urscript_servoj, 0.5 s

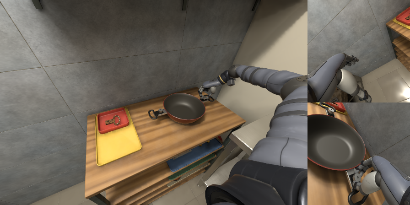R joints -53 107 30 56 149 -63 -76, 503 -613 93, 0 0 -100, 80 60 0, 17, tips 15 31 124, 23 63 125, 6 62 124, -10 40 63, -21 39 57. L joints -5 70 55 125 84 -107 19, 352 446 257, 0 0 -100, -100 0 0, 96, tips 15 12 123, 21 -106 124, 4 -106 125, -13 -107 122, -28 -104 102. Torso joints 666. Base. Head -27 39. Camera 126 -40 528, 69 -35 -63, -45 -89 0
servoj([-0.9220, 1.8609, 0.5188, 0.9727, 2.6053, -1.0940, -1.3245]) # right
rq_move(211) # right
set_thumb([0.015, 0.031, 0.124]) # right
set_index([0.023, 0.063, 0.125]) # right
set_middle([0.006, 0.062, 0.124]) # right
set_ring([-0.010, 0.040, 0.063]) # right
set_little([-0.021, 0.039, 0.057]) # right
servoj([-0.0871, 1.2198, 0.9547, 2.1833, 1.4674, -1.8724, 0.3336]) # left
rq_move(0) # left
set_thumb([0.015, 0.012, 0.123]) # left
set_index([0.021, -0.106, 0.124]) # left
set_middle([0.004, -0.106, 0.125]) # left
set_ring([-0.013, -0.107, 0.122]) # left
set_little([-0.028, -0.104, 0.102]) # left
set_torso([0.666])
set_base([0.000, 0.000, 0.0000])
set_head([-0.4703, 0.6808])

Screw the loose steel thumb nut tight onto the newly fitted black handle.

servoj([-0.2910, 1.7078, 0.0703, 1.3829, 1.8880, -0.7523, -0.2396]) # right
rq_move(252) # right
set_thumb([0.017, 0.046, 0.119]) # right
set_index([0.022, 0.055, 0.123]) # right
set_middle([0.006, 0.056, 0.122]) # right
set_ring([-0.010, 0.040, 0.059]) # right
set_little([-0.021, 0.040, 0.053]) # right
servoj([-0.0876, 1.2199, 0.9526, 2.1822, 1.4661, -1.8705, 0.3328]) # left
set_base([0.000, 0.000, -0.0002])
